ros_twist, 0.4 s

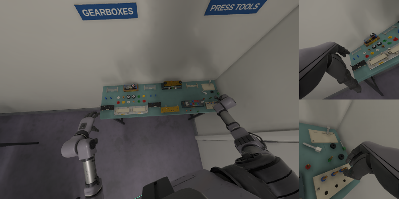R 300 -713 69, 1 -3 -100, 40 -92 3, 21, tips 15 29 124, 22 65 125, 5 65 125, -11 40 66, -27 38 59. L 435 275 231, 21 -9 -97, -94 24 -23, 96, tips 15 12 123, 26 -105 124, 5 -106 125, -16 -106 122, -40 -102 103. Base. Camera 212 -20 933, 34 -13 -93, -35 -94 0

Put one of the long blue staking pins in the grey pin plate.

right_twist: {linear: {x: 0.001, y: 0.002, z: -0.083}, angular: {x: -0.02, y: 0.01, z: 0.02}}
right_gripper: {position: 0.021}
right_thumb: {thumb_x: 0.000, thumb_y: 0.000, thumb_z: 0.000}
right_index: {index_x: 0.000, index_y: 0.000, index_z: 0.000}
right_middle: {middle_x: 0.000, middle_y: 0.000, middle_z: 0.000}
right_ring: {ring_x: 0.000, ring_y: 0.000, ring_z: 0.000}
right_little: {little_x: 0.000, little_y: 0.000, little_z: 0.000}
left_twist: {linear: {x: 0.000, y: 0.000, z: 0.000}, angular: {x: 0.00, y: 0.00, z: 0.00}}
left_gripper: {position: 0.096}
left_thumb: {thumb_x: 0.000, thumb_y: 0.000, thumb_z: 0.000}
left_index: {index_x: 0.000, index_y: 0.000, index_z: 0.000}
left_middle: {middle_x: 0.000, middle_y: 0.000, middle_z: 0.000}
left_ring: {ring_x: 0.000, ring_y: 0.000, ring_z: 0.000}
left_little: {little_x: 0.000, little_y: 0.000, little_z: 0.000}
cmd_vel: {linear: {x: 0.000, y: 0.000}, angular: {z: 0.000}}
